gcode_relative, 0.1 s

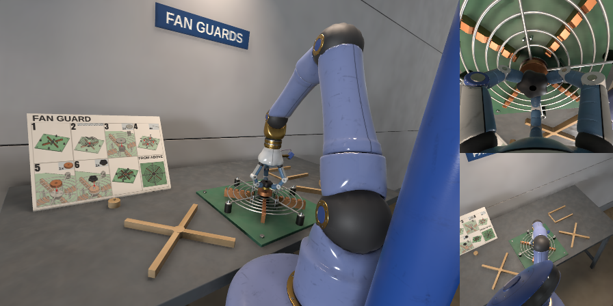R 455 -216 75, 0 -1 -100, -79 62 -1, 38, tips 0 -30 132, 22 12 132, -22 12 132. Base. Camera -96 388 395, 77 -59 -25, -58 -81 10

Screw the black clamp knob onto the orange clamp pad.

G91 G1 X0.1 Y0.5 Z0.0 A0.1 B-0.2 C-10.6 S23.1
